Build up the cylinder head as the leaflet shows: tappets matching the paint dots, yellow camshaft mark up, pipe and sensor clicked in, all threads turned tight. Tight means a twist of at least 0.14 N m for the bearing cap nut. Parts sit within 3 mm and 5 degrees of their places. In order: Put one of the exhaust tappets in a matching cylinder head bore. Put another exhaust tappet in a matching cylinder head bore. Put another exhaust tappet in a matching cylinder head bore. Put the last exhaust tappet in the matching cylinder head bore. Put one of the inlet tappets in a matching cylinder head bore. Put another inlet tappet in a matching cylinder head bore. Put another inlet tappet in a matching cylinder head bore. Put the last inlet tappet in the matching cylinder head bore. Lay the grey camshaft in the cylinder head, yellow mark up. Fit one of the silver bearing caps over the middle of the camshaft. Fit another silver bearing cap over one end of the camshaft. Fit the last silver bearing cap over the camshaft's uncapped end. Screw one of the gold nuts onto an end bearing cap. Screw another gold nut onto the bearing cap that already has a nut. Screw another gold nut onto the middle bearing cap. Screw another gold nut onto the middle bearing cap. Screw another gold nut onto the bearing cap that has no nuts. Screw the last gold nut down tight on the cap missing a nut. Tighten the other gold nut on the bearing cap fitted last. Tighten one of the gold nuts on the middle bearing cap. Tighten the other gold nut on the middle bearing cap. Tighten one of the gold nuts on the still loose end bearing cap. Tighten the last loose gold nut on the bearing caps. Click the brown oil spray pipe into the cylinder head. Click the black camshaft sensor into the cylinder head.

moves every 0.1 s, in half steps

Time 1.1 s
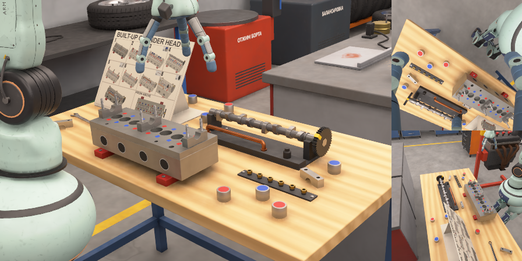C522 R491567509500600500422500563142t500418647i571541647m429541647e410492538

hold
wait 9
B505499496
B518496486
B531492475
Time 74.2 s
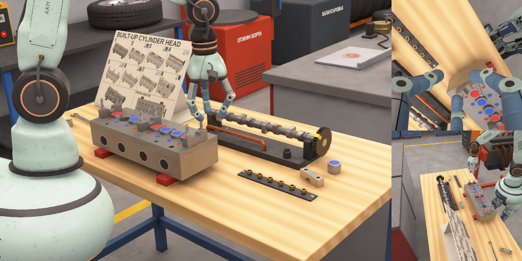C522 R504612551502600499406502535043t500470647i525515647m474515647e435495543

hold
hold
hold
hold
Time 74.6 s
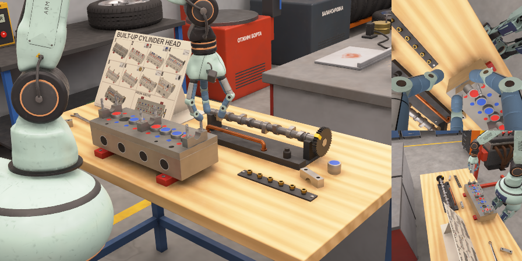C522 R504612551502600499406502535043t500470647i525515647m474515647e434495543

R499508498e500508500
R499522498e498524501
R499530498e496534501
R500524500e496530499
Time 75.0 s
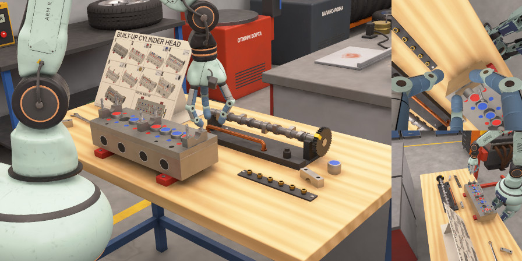C522 R504616551502600499406502535043t500470647i525515647m474515647e434500543

R501512502e496516501
R501502504
hold
hold
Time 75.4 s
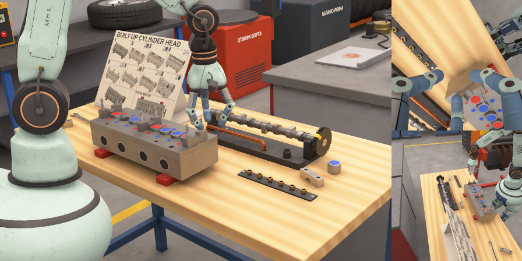C522 R504618551502600499406502535043t500470647i525515647m474515647e434502543

hold
R500478500
R507458502500502500500
R538470505500510500500
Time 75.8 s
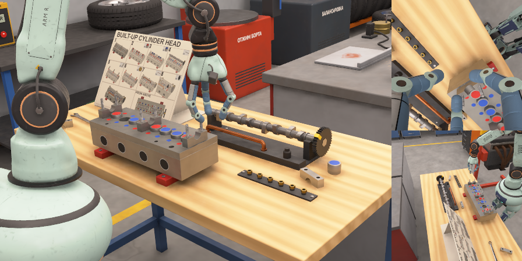C522 R506612552502600499407503537043t500470647i525515647m475515647e432501542

R574496511501520502500
R599520515501526502500
R608536516500528500500
R611542517500530500500
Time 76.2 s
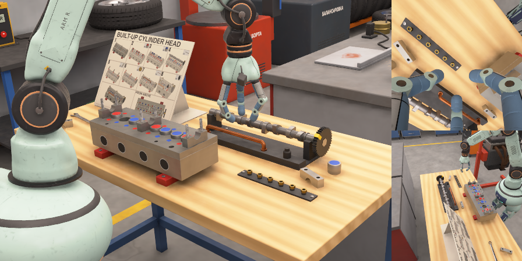C522 R527617555500600499416501554043t500470647i525515647m475515647e450508545

R613542518502530499500
R613542518502530499500
R611542517501530497500
R613544518501530497500
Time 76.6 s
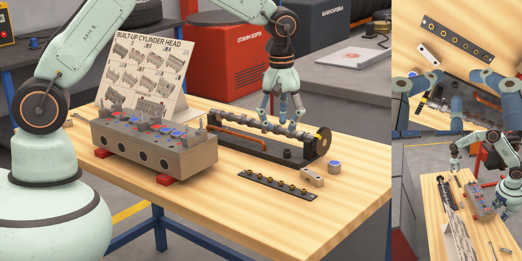C522 R552626559499600499431500572043t500470647i525515647m474515647e472523548

R611542519501530497500
R611542517501530497500
R609544518501528497500
R595552516501526497500
